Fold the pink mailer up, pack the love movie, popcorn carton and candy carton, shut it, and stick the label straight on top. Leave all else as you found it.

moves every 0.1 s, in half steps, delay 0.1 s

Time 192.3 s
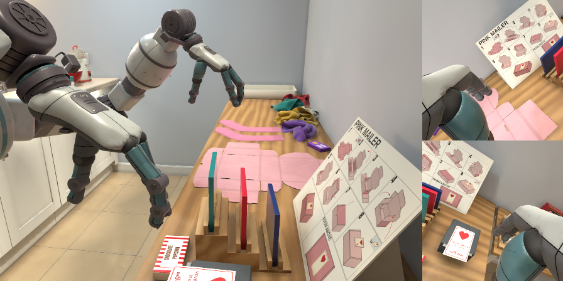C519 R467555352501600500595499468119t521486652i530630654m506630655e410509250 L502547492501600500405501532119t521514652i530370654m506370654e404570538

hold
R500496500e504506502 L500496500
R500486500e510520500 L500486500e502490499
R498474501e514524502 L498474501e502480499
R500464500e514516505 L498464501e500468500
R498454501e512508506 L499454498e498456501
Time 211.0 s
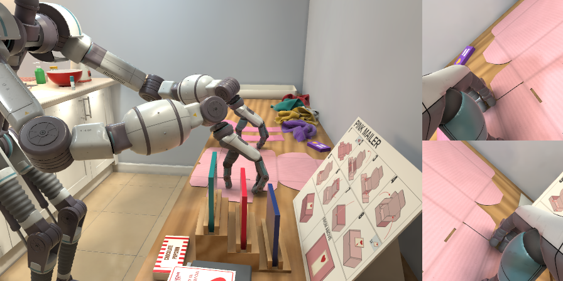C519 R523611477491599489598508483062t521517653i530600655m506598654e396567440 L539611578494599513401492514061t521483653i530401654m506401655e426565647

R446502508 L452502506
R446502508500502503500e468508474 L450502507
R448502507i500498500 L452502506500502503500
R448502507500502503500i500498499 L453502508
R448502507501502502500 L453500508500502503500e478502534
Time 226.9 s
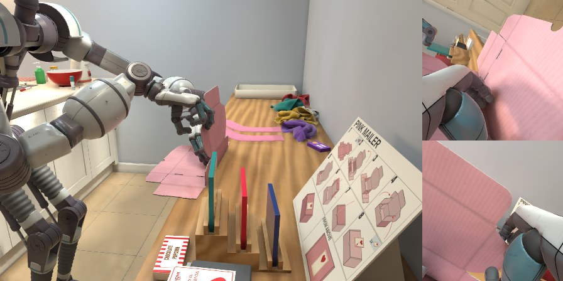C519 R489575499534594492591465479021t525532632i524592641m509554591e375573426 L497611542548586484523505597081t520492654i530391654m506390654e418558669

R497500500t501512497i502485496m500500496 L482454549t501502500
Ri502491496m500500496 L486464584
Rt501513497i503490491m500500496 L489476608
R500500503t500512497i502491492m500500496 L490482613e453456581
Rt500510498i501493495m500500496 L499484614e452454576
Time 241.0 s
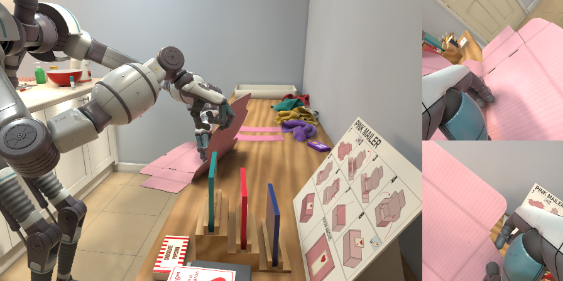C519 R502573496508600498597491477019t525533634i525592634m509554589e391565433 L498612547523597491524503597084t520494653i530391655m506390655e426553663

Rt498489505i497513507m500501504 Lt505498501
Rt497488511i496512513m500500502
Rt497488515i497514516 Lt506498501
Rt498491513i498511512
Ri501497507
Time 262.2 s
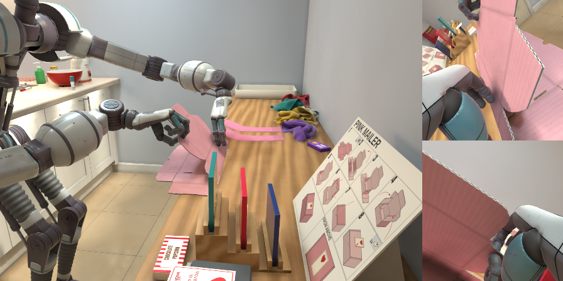C519 R475586507567573490573432488000t526551632i530569634m509556578e351582423 L510603571514599498515500599083t521494653i529391655m506390655e426542671

R495512504498500494500
R500508503
L496510501i503498500
hold
Li504497500
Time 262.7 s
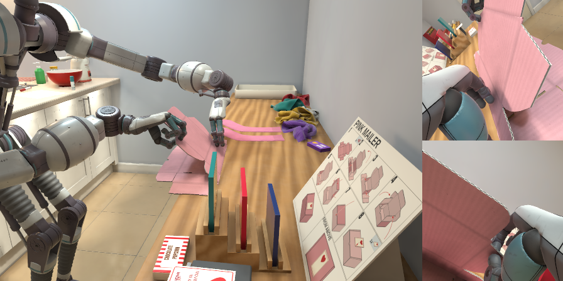C519 R474587507570571489570429489000t526551632i530569634m509556578e349583423 L509604571514599497515501599083t521494653i528392654m506390655e426543672

L497510500
hold
hold
Li504496500
hold
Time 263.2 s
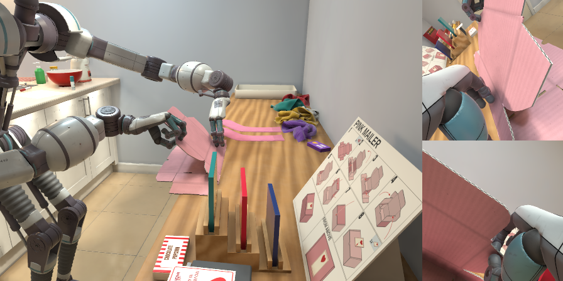C519 R474587507570571489570429489000t526551632i530569634m509556578e349583423 L509604571514599497515501599083t521494653i529392654m506390655e426543672

hold
hold
Li503496500
hold
hold
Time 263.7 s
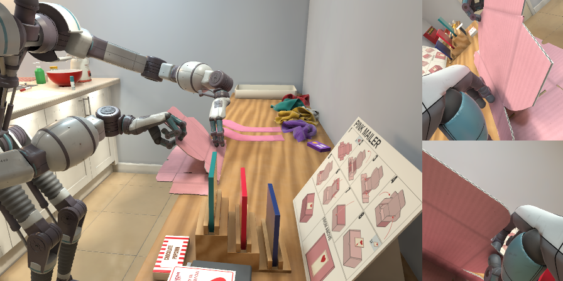C519 R474587507570571489570429489000t526551632i530569634m509556578e349583423 L509604571514599497515501599083t521494653i530391654m506390655e426543672

Li503495500
hold
hold
hold
hold
Li503495500
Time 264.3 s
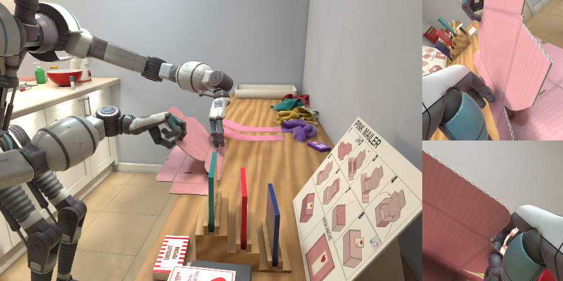C519 R474587507570571489570429489000t526551632i530569634m509556578e349583423 L509604571514599497515501599083t521494653i530391655m506390655e426543672

Rt503512493
hold
hold
hold
Li503494500
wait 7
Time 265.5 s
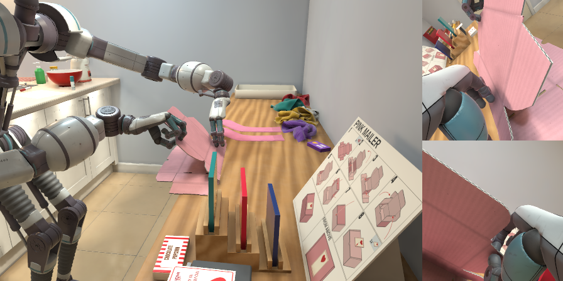C519 R474587507570571489570429489000t527551632i530569634m509556578e349583423 L508604571514599497515501599084t521494653i531388655m506390655e426543671

Li501498500
hold
Li501499500
hold
Li501500500
hold
hold
Li500501500
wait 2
Li500501500
hold
Li501502500
Li501502500
hold
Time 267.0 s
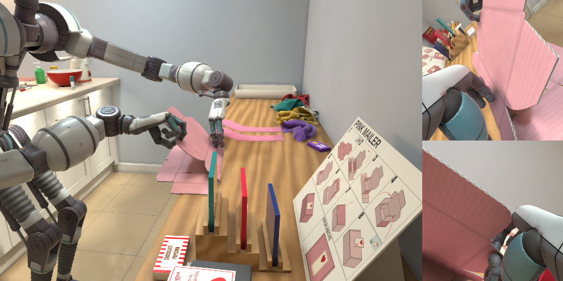C519 R474587507570571489570429489000t527551632i530569634m509556578e349583423 L508605571514599497515501599084t521494653i530390654m506390655e426543671

Rt504512494i500487492
hold
hold
Ri502488493 Li501502501
hold
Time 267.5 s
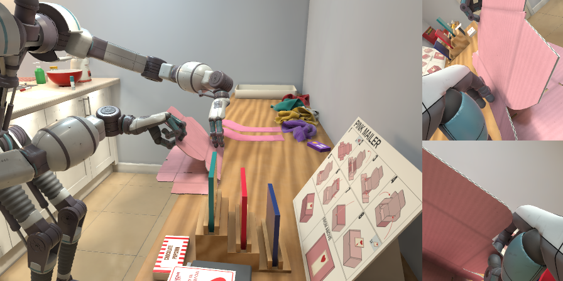C519 R474587507570571489570429489000t526550632i527569634m509556578e350583423 L508604571514599497515501599083t521494653i530390655m506390655e426543671

hold
R509498498501498504500e512490493 L512492516502496499500
R515494496500496507500e519482488 L526478531502490499500
R519488496502496509500e520480487 L541470554i500501500
R518490497502496509500 L544474572i499499500
R516488498502496509500 L542478589
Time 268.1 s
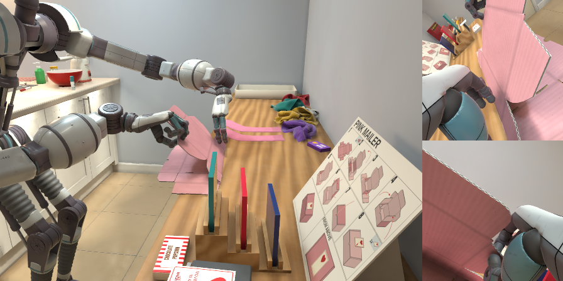C519 R477586507567574492573433490000t527550632i527569634m509556578e353579421 L514600579514599498511500599083t521494653i530392655m506390655e425540674

R516488498502496509500 L536478601e491476527
R516486498502498509500 L532478609i500500499e489474531
R520486497501500512500 L524478607e484478532
R535480496502500519500 L495490586e469488541
R552470493503500528500 L465496559499500496500i500499500e454490555
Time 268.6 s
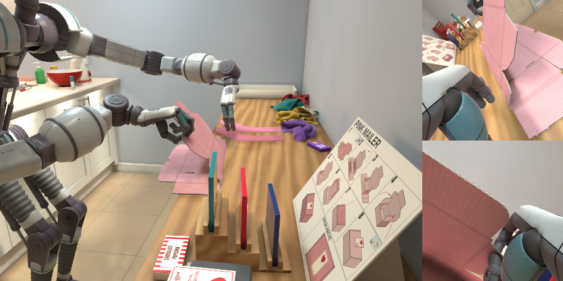C519 R481583507560580494579440491000t527550632i527569634m509556578e361575420 L521595605515599498511501599083t521494653i530391654m506390655e421535682

R561468491504500532500 L440508533498500494500e441494565
R562470493504500535500 L429510519497500492500
R562476493504500535500 L423512511497500492500
R567480492504500535500 L425508507495500494500
R570488492504500532500e577458529 L426512496495502494500
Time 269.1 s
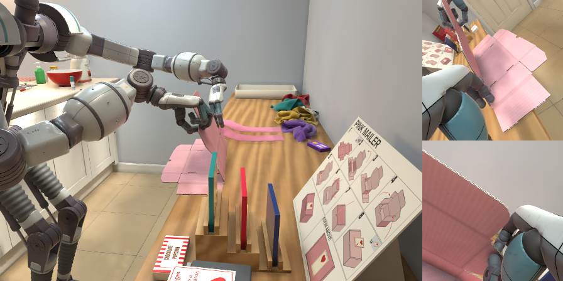C519 R496575505535594497593465490000t527550632i527569634m509556578e382565425 L505596612521598496511502599083t521494653i530390654m506390655e405533698

R571494491503500530500 L436514478496502495500
R573502490503500530500 L457512447
R567506492503500528500 L480512417
R545510493503500518500 L494512402e536520468
L496510402e539518463
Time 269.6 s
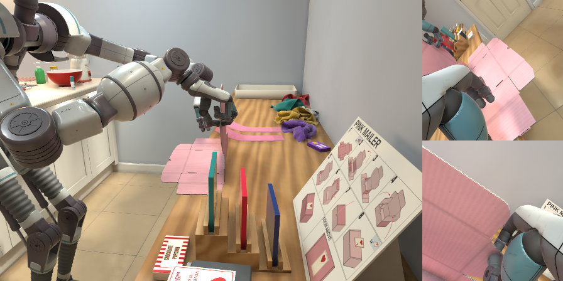C519 R511572504510600500599490489000t527550632i527569634m509556578e398557433 L493599599524597494512503599083t521494653i530390654m506390655e403535698

L492506403e538520461
Rt502512494 L492504403499500498500e537524457
L498512404e539526453
L507516407e543526445
L522522410e546528438
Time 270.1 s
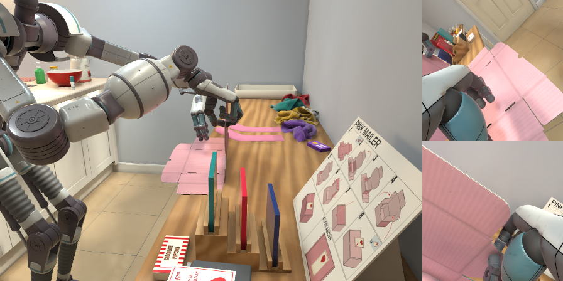C519 R512572503508600500599492489000t527550632i527570634m509556578e398557433 L492601575524597494512503599083t521494653i530390654m506390655e414541686

L533526415e547528429
L538530418e544528426
L539530425e540526430
L525532453e522522453
L511534482e506516481
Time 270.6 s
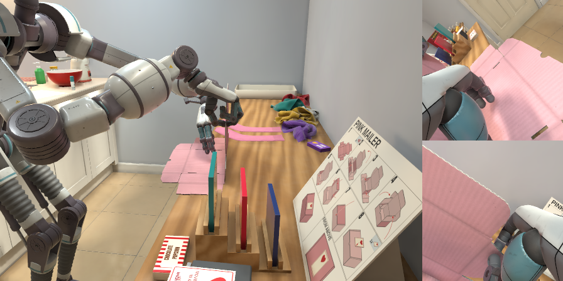C519 R512572503509600500599491489000t527550632i527570634m509556578e398557433 L500608554523597494512503599083t521494653i530390654m506390655e425548669

L503534500
L500534503
L500526503
Lt503501500
hold
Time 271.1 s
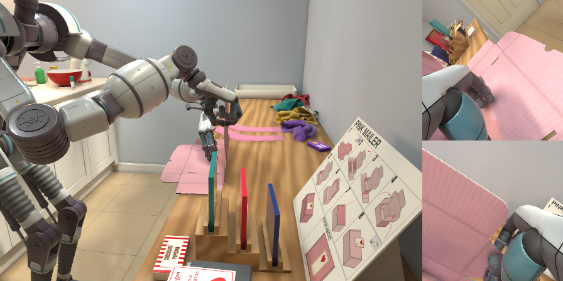C519 R512572504509600500599491490000t527550632i527569634m509556578e399557434 L501612553525597494512503599083t519493653i529391654m506390655e425549668

Lt504500500
Rt501509496i502491495 Lt505500501
Rt501503498i501497498
Rt500499500i499500500 Lt506500501i501499501
Ri500501500
Rt500499500i500501500 Lt507500500
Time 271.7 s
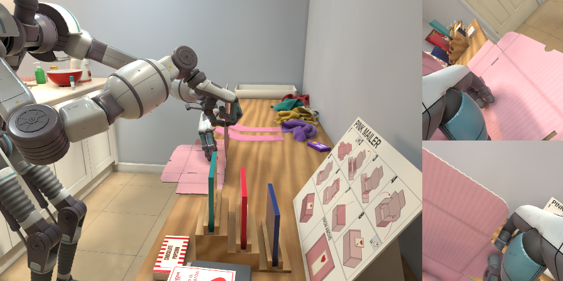C519 R512573503508600500599492489000t527549632i527570634m509556578e398557434 L501612553524597494512503599083t519494653i530391655m506390655e425549668

Rt500498500i500501500
Rt500496500i499503500 Li501498500
Rt499491501i499508501m500499504 Lt507499501
Rt498488501i498511501m500498509
Rt498487503i499512501m500498509
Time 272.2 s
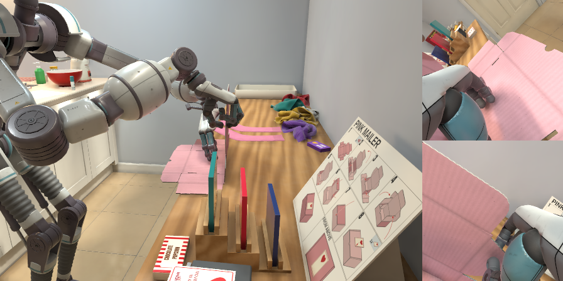C519 R512574503509600500599491489006t526541633i526579634m509555583e398557433 L501612553524597494512503599083t520494653i530391655m506390655e425549668

Rt498488502i498511501m500500508 Lt507499500i500498499
Rt499489501i499510501m500500506
R503504500498500501500t499489503i498510506 Li500498499
Rt496488510i497510512m500500502 Lt508499501
Rt496489514i497510516
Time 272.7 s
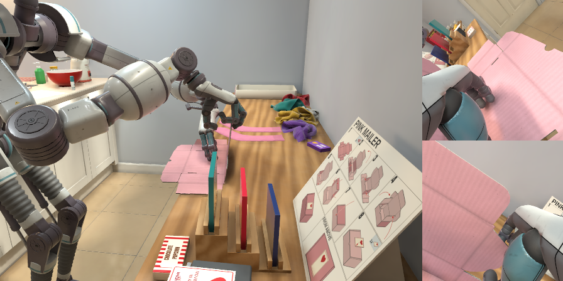C519 R512574503508600499599492489034t523522639i523597642m509554592e398557433 L501612553525597494512503599083t520494653i530390654m506390655e425549668

R504502499t498493513i498507512
Ri500502505 Li500498501
Rt500498503 Li499498501
Rt500498501
Rt501500500 Lt508499500
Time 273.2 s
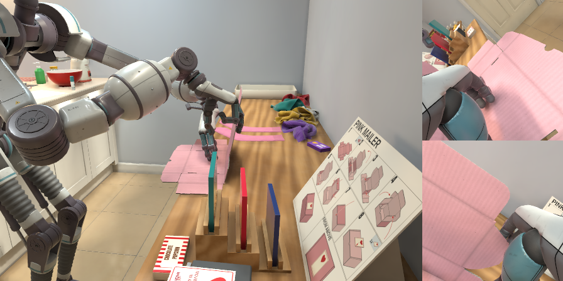C519 R512574503508600499599491489045t521513652i522603654m509554592e398557433 L501612553525597494513503599083t521493653i530390655m506390655e425549668

Rt501499500 Lt509499500
Rt500499500
R503502498
R506496485 L500524503t509499501i500499500
R509492468
R506490458
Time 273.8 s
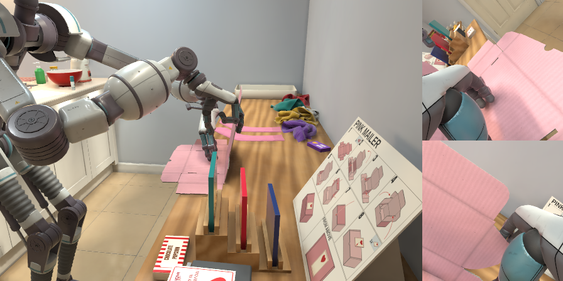C519 R512573501509600499599491489046t521513652i522603654m509554592e398556432 L501612553525597494513503599083t521493653i530390655m506390655e425549668

R497492452500498497500e473488465
R473500441499494488500e440498440
R450510427498492481500e404506420
R434520420500490477500e381510412
R436516426501490479500e381500419 Li501500500
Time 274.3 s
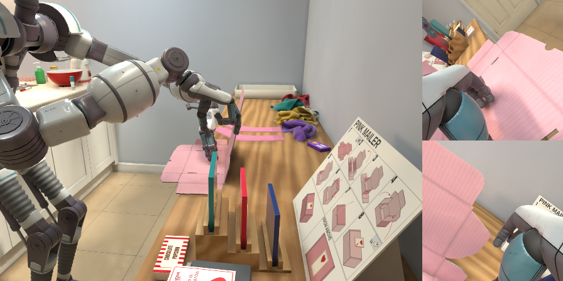C519 R506572486518598499598482494046t521513652i522603654m509554592e380556416 L501612553525597495513502599083t522493653i529389655m506390655e425549668

R459512453500492487500 Li501501500
Lt508499500
hold
hold
R503504500i500501500
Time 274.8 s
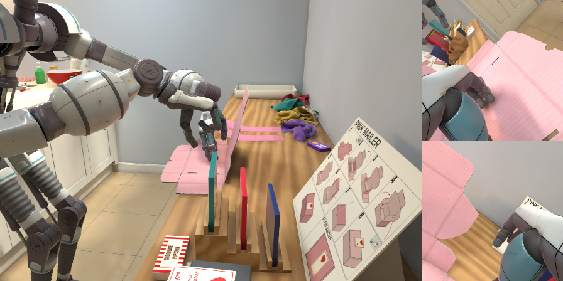C519 R499574478526597500597474498046t521512652i522603654m509554592e370555410 L501612553525597495512502599084t522494653i530390654m506390655e425549668

Rt500497501i500504501m500500505
Rt500489502i503509502m499503524
Rt500482501i506519501m497529550
Rt500481500i507518500m497566553 Li501501500
Rt500485498i505511499m499562533 Li501502500
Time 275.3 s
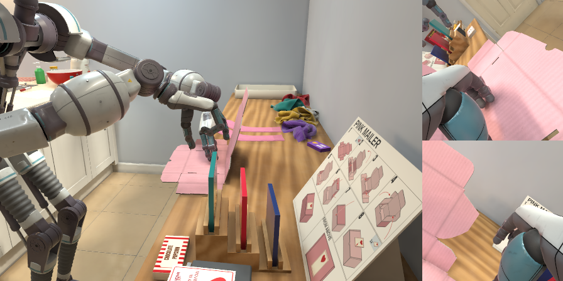C519 R499574478526597500597474498077t521497654i526620655m506570635e370556410 L501612553525597495512502599084t522494653i530390654m506390655e425549668

Ri503507498m500539508
Ri501504499m500519500
Lt507498501
Rm500506500
hold
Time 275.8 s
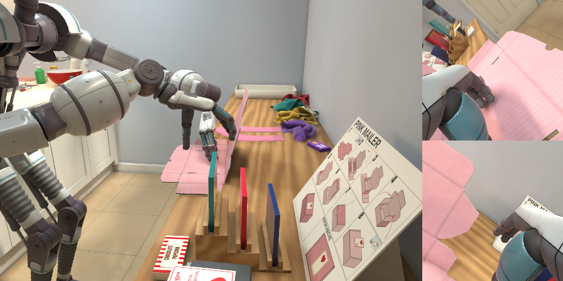C519 R499574478526597500597474498119t521486652i530630653m506629655e370556410 L501612553525597495512502599084t522494653i530390654m506390655e425549668

Li500502501
R500504503t500506502i500498501m500499500
R479508519501498494500t500510501i500495501m500495500 L498530507
R455512537502494489500t500512501i500492501m500492500 L498534507t507498500i501502500
R439514546500492487500t500511500i500492500m500490500
R441514547499492486500t500510500i500496499m500489500 L498534504t507498500i501503500
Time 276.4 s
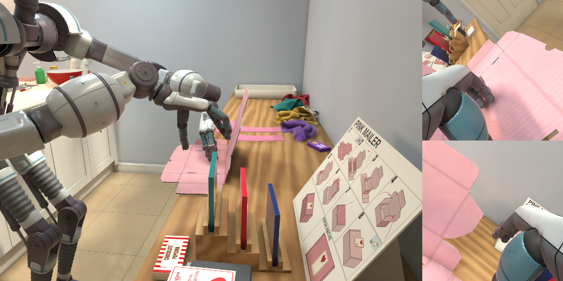C519 R492575483531595501595469500103t522498653i530619657m506623655e364559409 L501612553525597495512503599084t521494653i530390655m506390655e425549668

R443516551500492487500t500510500i500497498m500489500e456518491
R443518548500492487500t500510500i500496499m500489500
R443516548502492486500t500511500i500493499m500490500 Lt508497501
R443520548502490486500t500510500i500491500m500490500 Lt508496501
R447526550502490486500t500509500i500490500m500490500
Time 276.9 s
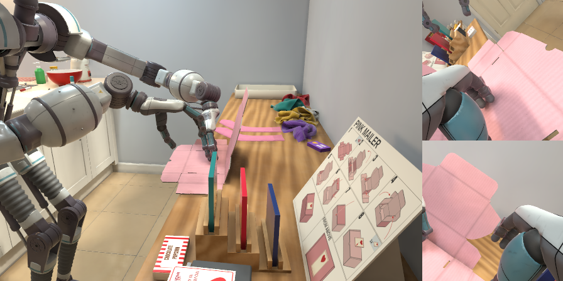C519 R477578496543590504590457507074t521514653i530610655m506606655e352565408 L501612553525597494512503599084t521495653i530390654m506390655e425549668

R451532547502490483500t500506500i500489500m500490500 Lt508496501
R455540549502490483500t500501500i500489500m500495500e446534511
R456544548504490482500t500501500i500495500m500496500e445536514 Li501503501
R459546549504488482500t500501500i500496500e443540521 Lt508496501
R459550549504488482500t500505499i500497499m500497499e437546526
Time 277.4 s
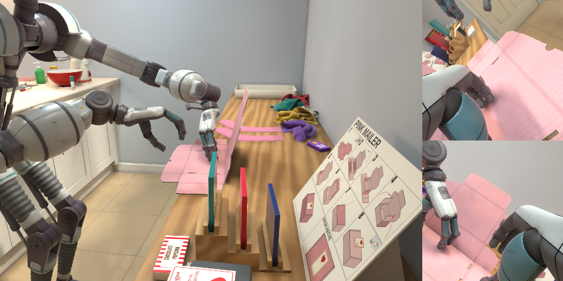C519 R464586508556582510581443513055t522521653i529596655m506595655e338574411 L501612553525597494512503599084t521494653i530390655m506390655e425549668

R461548547504488482500t500500499i500498500m500499500
R462552546505490484500t500502500i500498500m500499500 Lt508496501i501503500
R468554544504492485500t500499500i501500500m500501500
R477558540503492488500 Lt508495501
R490562533t500499500e461540542
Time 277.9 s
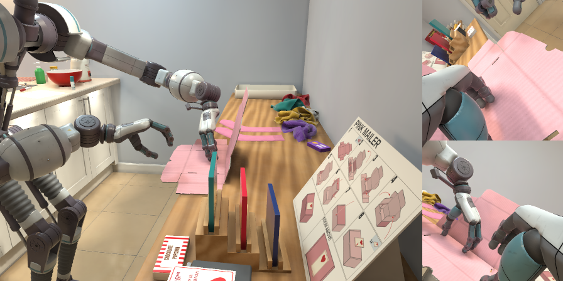C519 R454598520567572518570431518050t522523653i530593654m506593654e321586421 L501612553525597495512502599084t521494654i530391655m506390655e425549668

R502564526500498497500e476534541
R509564521e483532540 Lt508495500
R514558519i499500500e490530540
R536540511e515522526
R558512501e544510512
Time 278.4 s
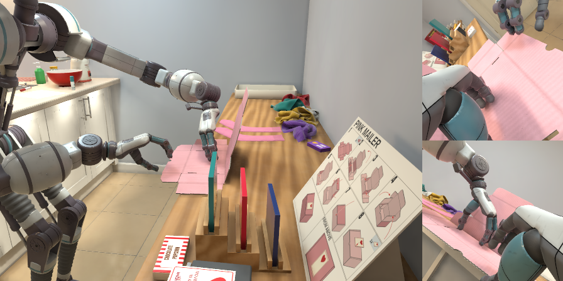C519 R455613527568571520568429519051t522522653i530594654m506594654e318594431 L501612553525597495512503599084t521494653i530390655m506390655e425549668

R561488494e556496495
R546472495e552486486 Li501504500
R530456497e544480479
R524446499t499503500e542478476
R530446497t499506500
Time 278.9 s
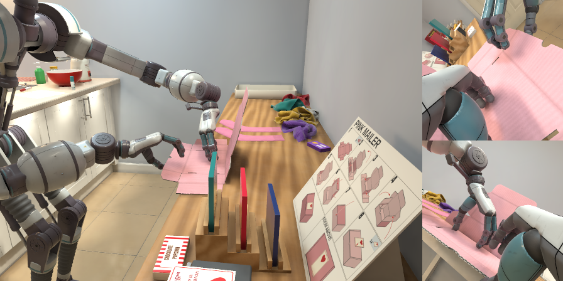C519 R465607526568571519568429519057t522517653i529594654m506594654e330592428 L501612553525597495512502599084t521494653i529390654m506390655e425549668

R540450497t499508500 Lt508494501i502505501
R549458495t499509500
R556468495t499511499
R562480496t499511499
R565492496t499511499e551490504 Li502505500
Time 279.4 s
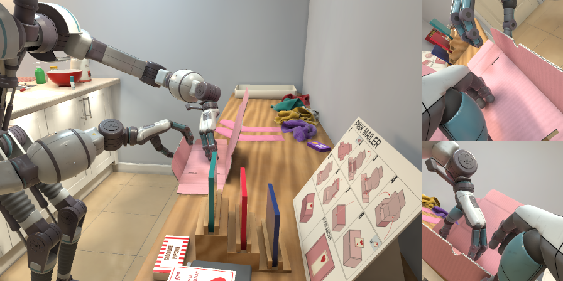C519 R476596525568571519568430519056t522518654i529594654m506594654e343588426 L501612553525597495512503599084t521494653i530390655m506390655e425549668

R556502498t499512499e539494505
R545510496t499512499e529498508
R538518497
R535520496
Rt499504499
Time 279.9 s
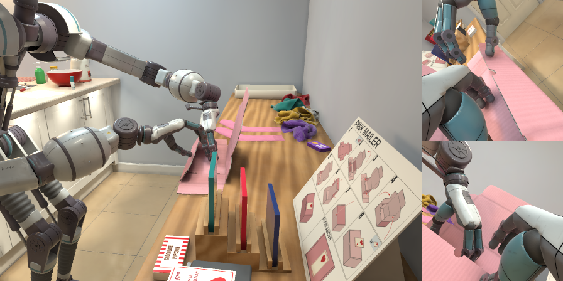C519 R487597524567571520569430519047t521527653i529594654m506594654e351587428 L501612553525597495511502599084t521494653i530390654m506390655e425549668

R513508498t499502499 Lt508494501
R507506500t499500499 Li502506501
R507506500t499498500
Rt499497500
Rt499497501 Lt508493500
Rt499496501
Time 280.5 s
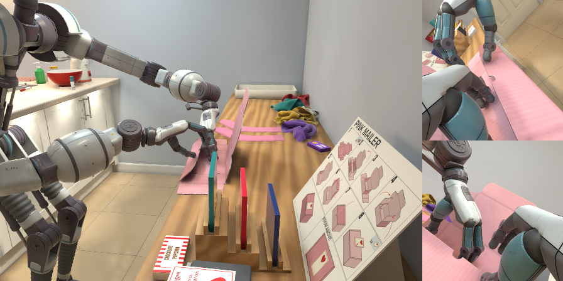C519 R488598524568571520568430519046t521527652i529594654m506594654e351587429 L501612553525597495511503599083t521494653i530390655m506390655e425549668

Rt499495501
Rt499494501 Li502506500
Rt499494501
Rt499493501
Rt499493500
Rt499493500
Rt499493500
Rt499494501
hold
Lt508493501i501507501
hold
